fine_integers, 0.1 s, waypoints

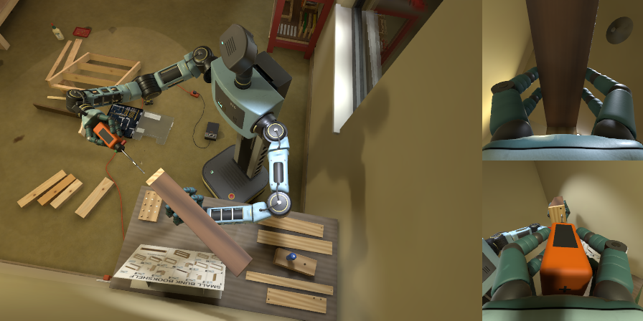R 585 -78 554, -11 99 7, 96 12 -26, 34, tips 19 -23 130, 19 27 131, -19 24 131, -19 -25 131. L 525 273 598, 15 -11 98, -98 -13 13, 56, tips 18 35 130, 19 -37 131, -19 -37 131, -19 35 131. Base. Camera 577 520 1441, -31 -27 -91, -78 63 8
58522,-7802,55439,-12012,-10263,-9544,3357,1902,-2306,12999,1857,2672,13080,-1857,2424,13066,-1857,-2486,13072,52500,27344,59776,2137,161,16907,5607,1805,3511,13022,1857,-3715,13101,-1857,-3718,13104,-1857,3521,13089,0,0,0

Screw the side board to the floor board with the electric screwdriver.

58175,-5493,56284,-11821,-10063,-9593,1885,1804,1532,10976,2157,-2928,7781,-1457,-2977,8366,-1557,2918,7868,52445,27394,59921,2182,128,16956,4160,1804,-888,11033,1857,2584,9000,-1857,2587,8905,-1857,-2605,9018,-10,-8,-5
